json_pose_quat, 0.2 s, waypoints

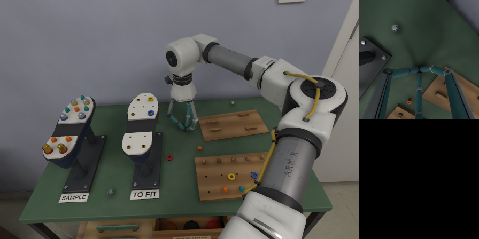R 679 -173 14, 1 0 -100, 17 -99 0, 7, tips 0 -9 198, 8 5 199, -10 6 199. Base. Camera 87 -177 590, 74 3 -67, -2 -100 -6
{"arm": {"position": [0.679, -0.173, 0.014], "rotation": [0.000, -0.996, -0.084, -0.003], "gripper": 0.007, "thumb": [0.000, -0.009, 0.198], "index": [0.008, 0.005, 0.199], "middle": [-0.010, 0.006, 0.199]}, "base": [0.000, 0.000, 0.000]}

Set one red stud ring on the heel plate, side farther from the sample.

{"arm": {"position": [0.679, -0.173, 0.012], "gripper": 0.000, "thumb": [0.000, 0.001, 0.194], "index": [-0.006, -0.003, 0.193], "middle": [0.004, -0.002, 0.193]}}
